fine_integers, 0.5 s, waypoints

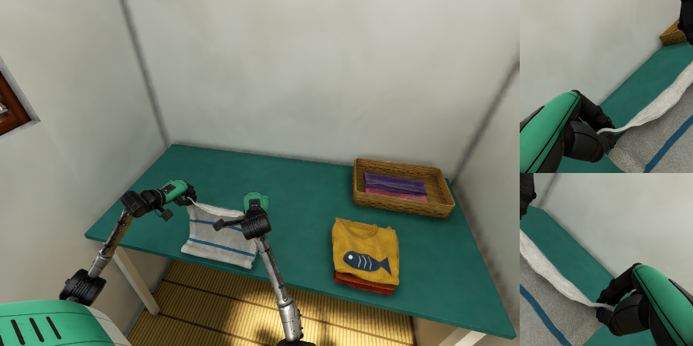R 713 -111 992, 40 15 -91, 85 33 42, 0, tips 15 39 124, 22 54 126, 4 54 125, -13 48 122, -28 51 109. L 702 116 994, 42 -11 -90, -87 24 -43, 0, tips 15 -40 123, 21 -54 125, 4 -53 125, -12 -48 122, -28 -50 110. Base. Camera 146 -350 1651, 74 26 -62, 31 -95 -4
71270,-11078,99150,16117,23447,5158,0,1541,3911,12353,2180,5353,12567,448,5426,12467,-1280,4844,12186,-2796,5089,10937,70211,11624,99425,-17143,22390,-5079,0,1498,-4009,12342,2050,-5416,12541,351,-5267,12460,-1248,-4817,12188,-2796,-5004,10953,0,0,0

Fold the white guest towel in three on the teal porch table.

71760,-11009,100188,16015,23284,5434,0,1726,5414,11756,2060,4427,12219,465,4971,12263,-1281,4930,12187,-2791,5086,10938,69727,11663,100449,-17032,22267,-5341,0,1645,-5386,11826,2067,-4456,12234,388,-4939,12321,-1248,-4893,12188,-2781,-5086,10952,-100,-2,0
